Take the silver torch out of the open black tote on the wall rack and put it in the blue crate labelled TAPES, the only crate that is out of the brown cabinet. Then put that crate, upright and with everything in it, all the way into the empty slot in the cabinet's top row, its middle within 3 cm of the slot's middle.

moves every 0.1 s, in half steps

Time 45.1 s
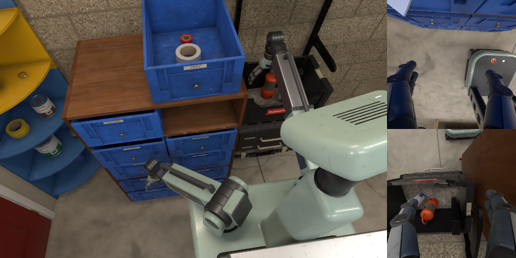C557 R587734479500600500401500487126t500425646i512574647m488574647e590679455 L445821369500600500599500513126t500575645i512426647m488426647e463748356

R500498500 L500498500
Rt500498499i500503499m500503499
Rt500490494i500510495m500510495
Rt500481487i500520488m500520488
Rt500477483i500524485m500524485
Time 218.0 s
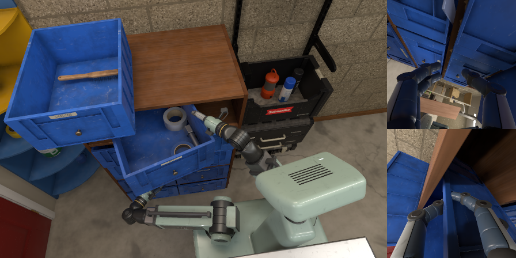C557 R499709405435529570551585512015t500490644i512506645m488538645e554708353 L445804373548510587481404522038t500528646i512473646m488473646e440791318

R548494524501512516500 L402410430520466518500
R536500519501508514500 L407410428520468518500
R523504514501504510500 L413410425518470521500
R511504507499502508500 L423414426516472521500
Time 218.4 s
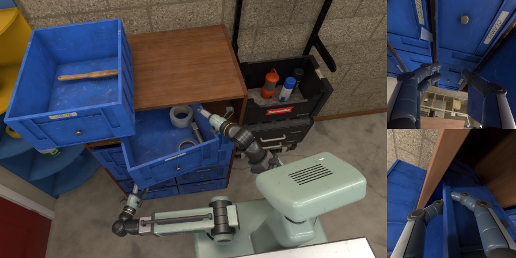C557 R504710409439529574552585510015t500490644i512506645m488538645e557710354 L429790362531505595488401509038t500528646i512473646m488473646e435783306

R506502503497502508500 L434420431514474519500
R504500502495502506500 L447430440511478517500
R504498502495502506500 L460442451509484513500
R502496500495500506500 L475460468507490509500
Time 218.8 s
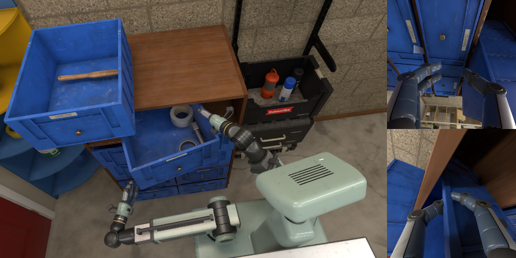C557 R505711409440531574554584509014t500490644i512506645m488537646e557710354 L419779352519502598498400502038t500528646i512473646m488473646e432776296

L487476483
hold
hold
Rt500519488i500482490
hold
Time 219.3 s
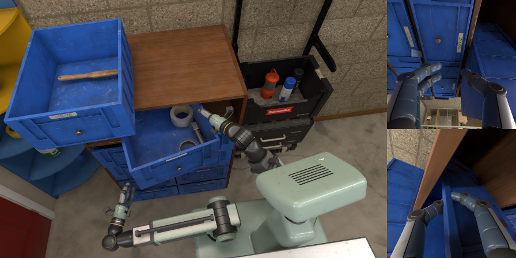C557 R505711409440531574555583509014t500490644i512505645m488537646e557709355 L417776350517500599500400500038t500528646i512473646m488473646e432774294

R502502502499500494500t500515492i500486494m500480497 L502496500
Rt500505497i500495498m500493499 L500486502
Rt500499500i500501500m500502500 L498472502
Rt500497500i500503500m500505500 L496454502
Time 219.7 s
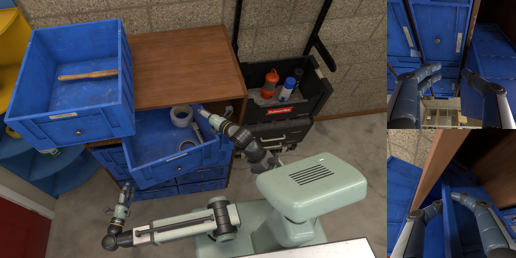C557 R505711409441533574558581510015t500489644i512506645m488536646e556708355 L417775350517500599500400500038t500528646i512473646m488473646e431773294

Rt500496500i500505500m500507500 L494440503500502500500
Rt500476501i500523501m500519500 L494424504
Rt500461499i500538501m500524500 L494414504502504500500
Rt500468500i500532501 L499404506502504500500
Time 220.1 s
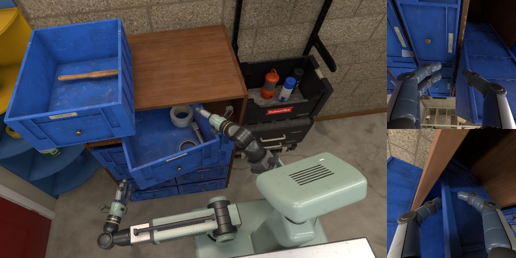C557 R505711409441533573557582509056t500467645i512526647m488554647e556708355 L416764350518500598500400500038t500528646i512473646m488473646e430765294

Rt500485500m500506500 L501398506502506500500
Rt500498501m500497500 L506396505
Ri500503500m500492501 L508396505500506500500
Rm500491500 L513400507500506500500
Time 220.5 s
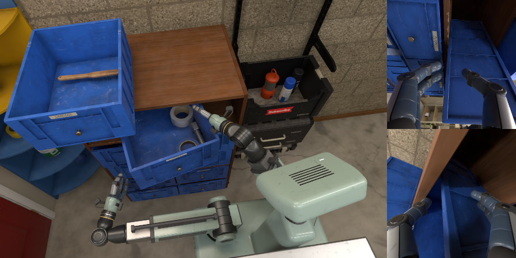C557 R505711409441533573557582509082t500452646i512545647m488557647e556708355 L416749350521500598500400500038t500528646i512473646m488473646e428753295

Rm500490500 L515404507500506500500
Rm500492500 L517412507502506500500
L516422505
Rm500497500 L514436505500504500500
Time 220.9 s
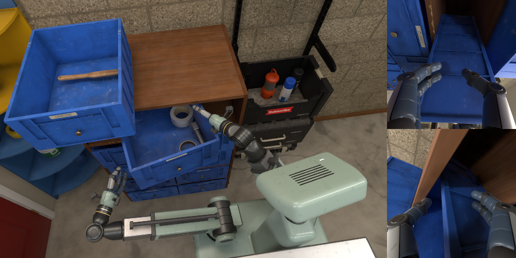C557 R505711409441533573557582509077t500452646i512546647m488548647e556708355 L418735351524500597500400500038t500528646i512473646m488473646e428741296

L512450505
L508468503500502500500
R502498502
R506492496502502502500 L504492502
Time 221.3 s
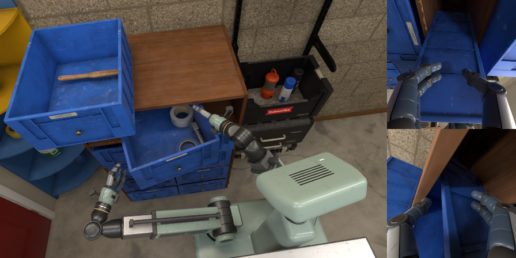C557 R505711409441533573557582509076t500452646i512546647m488546647e556708355 L420729352525501597500400501038t500528646i512473646m488473646e428736296

R513486491504502504500
R521478484508504503500
R527472484510506503500
R527464490516508503500
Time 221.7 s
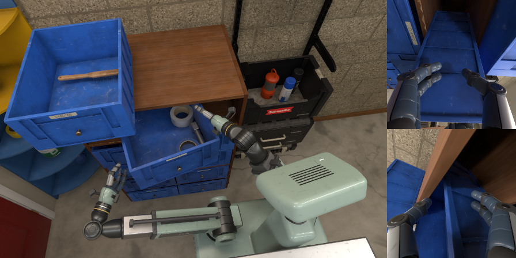C557 R507709407442530575556582511076t500452646i512546647m488546647e558708352 L420729352525500597500400500038t500528646i512473646m488473646e428736296

R526458498520510504500
R516448501525510508500
R504440500527506510500
R481432490529496516500
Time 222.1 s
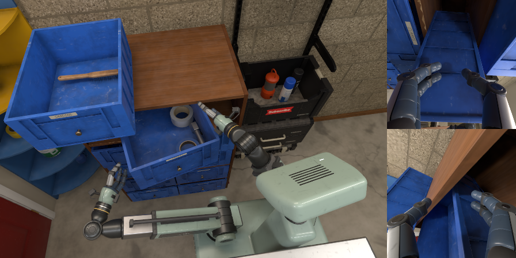C557 R510701406445519581554582518076t500452646i512546647m488546647e559708349 L420729352525500597500400500038t500528646i512473646m488473646e428736296

R460430479528486518500
R443430469526476522500
R435430463522472522500
R432434458520468524500
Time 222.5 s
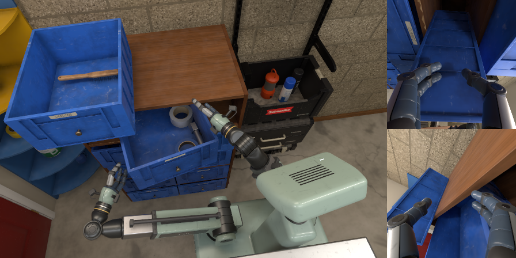C557 R504691403438504578545584532077t500452646i512546647m488548646e557707348 L420729352525500597500400500038t500528646i512473646m488473646e428736296

R438438459516470523500
R451444462514474521500
R457448466512476519500
R465454469512478519500
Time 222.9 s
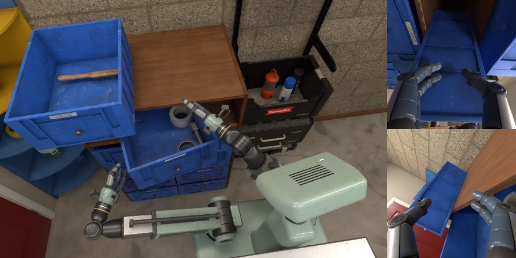C557 R493681395426488566527585546076t500452646i512546647m488546647e554706348 L420729352525500597500400500038t500528646i512473646m488473646e428736296

R470460472510480517500
R480472482
R491482489
hold
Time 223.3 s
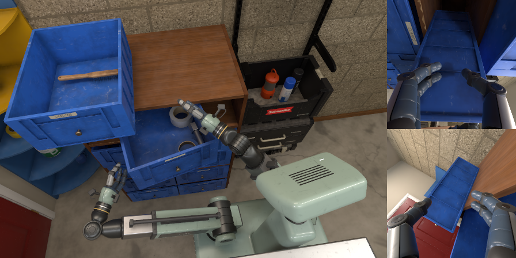C557 R489675391422480559517584551076t500452646i512546647m488546647e552705348 L420729352525500597500400500038t500528646i512473646m488473646e428736296

hold
R502498502
hold
hold
hold
L500498502
R502500504
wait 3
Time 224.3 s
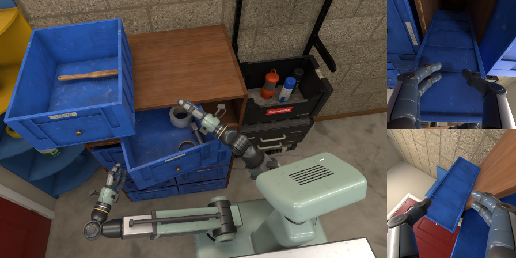C557 R489675391422480559517584551076t500452646i512546647m488546647e553705348 L420729352525500597500400500038t500528646i512473646m488473646e428736296

R499484492504494506500 L507498507500502500500
R492470479511488511500 L513500515500504500500
R487454463517480515500 L520500522500506500500
R482446449521476516500 L522500528500508500500
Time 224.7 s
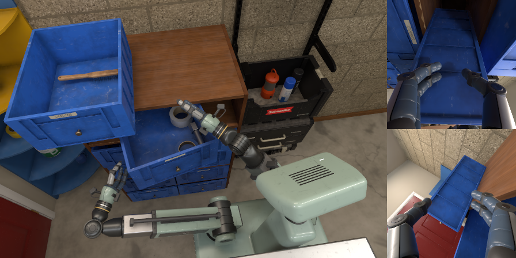C557 R488672388420474554511582556076t500452646i512546647m488546647e553705348 L421729353526500596500400500038t500528646i512473646m488473646e429736298

R479440438524470518500 L525498532500508500500
R478436430526468520500 L525498534500508500500
R484430425526468524500 L527498538500506500500
R490424427526470526500 L528498542500506500500
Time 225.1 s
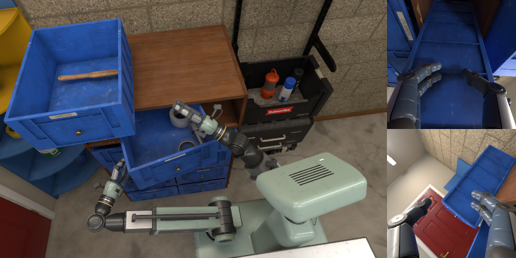C557 R484662377416460536493575566076t500452646i512546647m488546647e551704348 L425729358530500595500400500038t500528646i512473646m488473646e430737302

R501414436527476532500 L530498548500506500500
R510406449525484536500 L533498553500508500500m500499501
R518402474518496541500 L533498557500508500500
R526402498510508543500 L533498561500508500500
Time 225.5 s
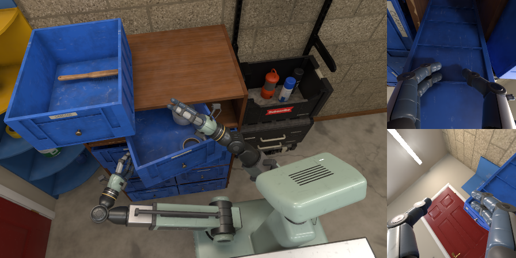C557 R484648368422441521473562574076t500452646i512546647m488546647e548701348 L429729365534500594500400500037t500528646i512473646m488474646e432737309

R532408517502516542500 L532498564500506500500m500498502
R535414529496522543500 L532498566500506500500
R535420539491526539500 L532498566500506500500
R528430546485528533500 L532498566500506500500m500498501
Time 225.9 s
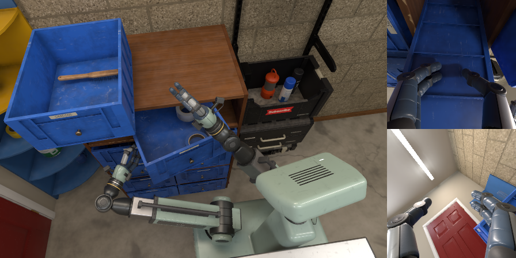C557 R489633371439426528468556576076t500452646i512546647m488546647e543696348 L433729374537500593500400500037t500528646i512473646m488474647e434737317

R511454555478528520500 L530498566500508500500m500498501
R487480563468526507500 L530498566500508500500
R465506565465522491500 L528498566500508500500m500497501
R449524559462516479500 L527498562500506500500
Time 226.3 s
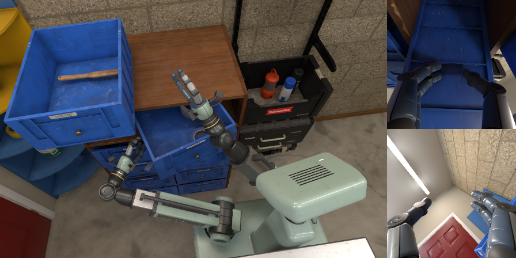C557 R489628380450427547474564572076t500452646i512546647m488546647e536690347 L437729384541500591500400500038t500528646i512473646m488473647e435737325

R442538551461512471500 L525498560500506500500
R437548541463508467500 L523498556500506500500
R439554535463504465500 L521498552m500498500
R442560529465502465500 L518498551500504500500
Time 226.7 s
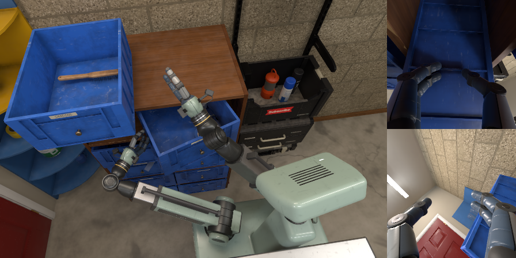C557 R480634387444444561487578561076t500452646i512546647m488546647e531686345 L440729391544501590500400501038t500528646i512473646m488473647e436737332

R450564524465502465500 L518498547500504500500
R456566520465502465500 L516498543500504500500
R463570517465504465500 L515498539502504500500
R469570517465504467500 L513498535m500499501
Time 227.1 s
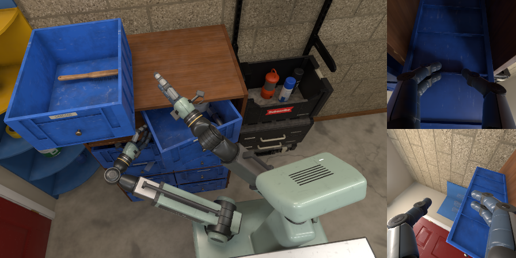C557 R472645391437467570504589545076t500452646i512546647m488546647e527682344 L441729398546501589500400501038t500528646i512473646m488472646e436737338

R479568514467504471500 L513498533500504500500
R489562513472506472500 L511498529
R497552510476506478500
R501542508480506482500 L507498513
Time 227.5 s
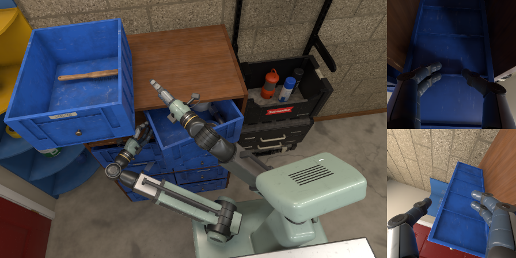C557 R468657393435492576521594528076t500452646i512546647m488546647e524680343 L443729403548501588500400501038t500528646i512473646m488473647e436737342

R503526506 Lm500499501
hold
R504504504496502496500
hold
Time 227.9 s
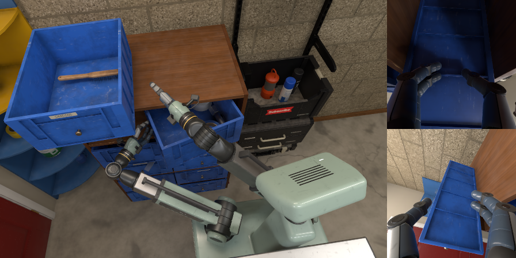C557 R468661394437499577527594523076t500452646i512546647m488546647e524679343 L443729403548501588500400501038t500528646i512473646m488473647e436737342

Lm500499500
hold
L504498506
L507498513m500500501
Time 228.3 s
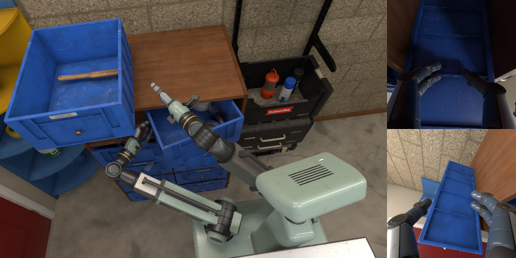C557 R468661394437500578527594522076t500452646i512546647m488546647e524679343 L443729403548501588500400501038t500528646i512473646m488473646e436737342

L510498521
L515498533
L515498539
L518498547
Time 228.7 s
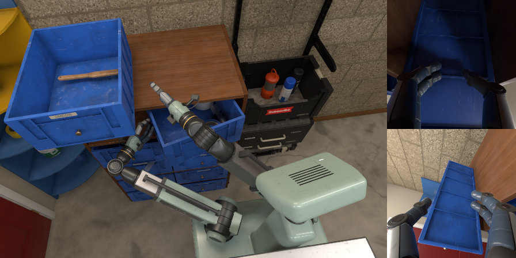C557 R468661394437500578527594522076t500452646i512546647m488546647e524679343 L444729408548501588500400501038t500528646i512473646m488473647e437737345

L519496553
L519498559
L519498563m500498500
L520498569
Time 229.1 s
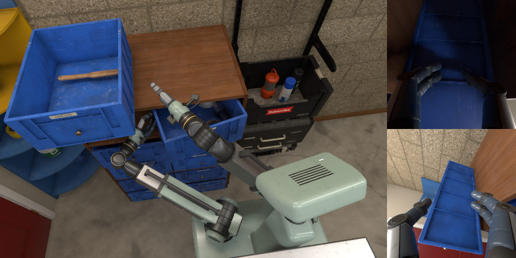C557 R468661394437500578527594522076t500452646i512546647m488546647e524679343 L446729416548501588500400501038t500528646i512473646m488474646e438736351

L520498575
L523496578m500498501
L521496581
L519498581
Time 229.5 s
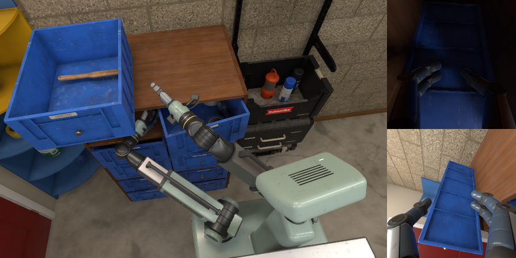C557 R468661394437500578527594522076t500452646i512546647m488546647e524679343 L448729427548501588500400501038t500528646i512473646m488473646e440736361

L517498579
L518498575
L518498569
L515498563
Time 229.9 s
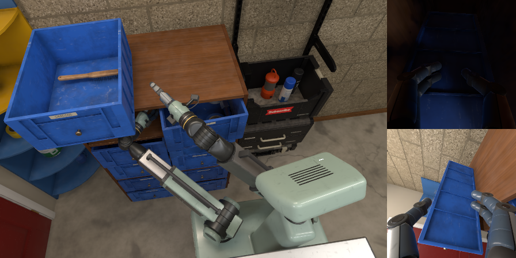C557 R468661394437500578527594522076t500452646i512546647m488546647e524679343 L450729437548501588501400501038t500528646i512473646m488473646e440736370

L513498557500502498500
L510498551
L510498545
L509498537500502500500m500499501
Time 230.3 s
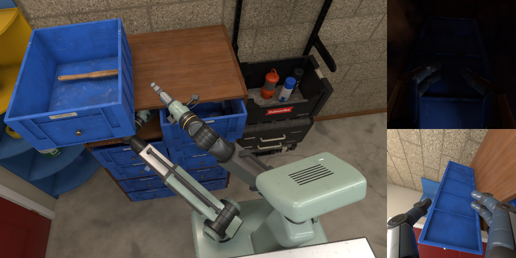C557 R468661394437500578527594522076t500452646i512546647m488546647e524679343 L451729446549501587500400501038t500528646i512473646m488473647e440736377

L509498531
L510498523
L510498517
hold
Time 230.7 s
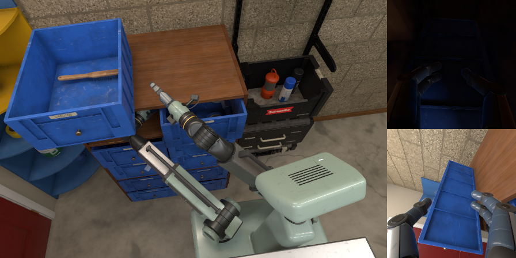C557 R468661394437500578527594522076t500452646i512546647m488546647e524679343 L450729448549501587501400501038t500528646i512473646m488473646e439735380

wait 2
L510498505
L508498503m500497502
L497498494
L484498479502502500500t500501500i500499500m500496502
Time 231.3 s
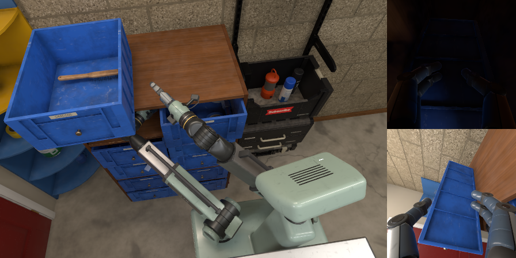C557 R468661394437500578527594522076t500452646i512546647m488546647e524679343 L450729448549501587501400501038t500528646i512473646m488473647e439735380

L476496454507502507500m500496501
L470494426512502519500t500503500i500497500m500496499
L474492402515504529500t500503500m500499499
L478492385519506536500t500505500i500496500m500497499
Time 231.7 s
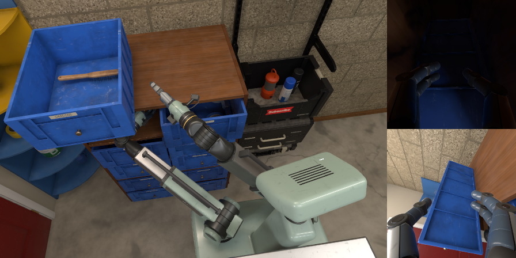C557 R468661394437500578527594522076t500452646i512546647m488546647e524679343 L446728437550501586511401495044t500531646i512470646m488469647e436735373

L483490377522508540500m500498499
L487490375522508544500t500504500i500495500m500496499
L491492374522508546500t500503500m500497500
L493492374522506546500t500504500i500495500m500496500
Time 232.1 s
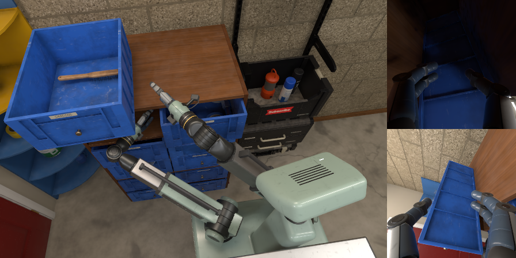C557 R468661394437500578527594522076t500452646i512546647m488546647e524679343 L444727417553503585533407483052t500535646i512466646m488466647e433733357

L497492372524508546500
L499490372524508544500t500505500i500495500m500495500
L505492373524508544500
L513492374522506544500t500504500i500496500m500496500
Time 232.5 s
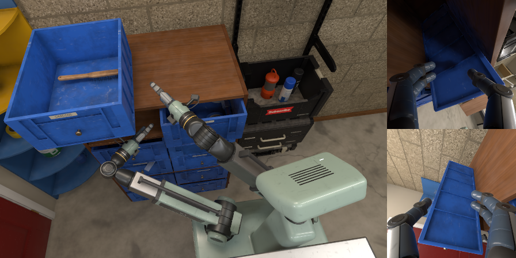C557 R468661394437500578527594522076t500452646i512546647m488546647e524679343 L444726397554506584554421471062t500540646i512461646m488461647e433732341

L534492383522506542500
L557494397517504537500
L579496433512504525500
L590496470
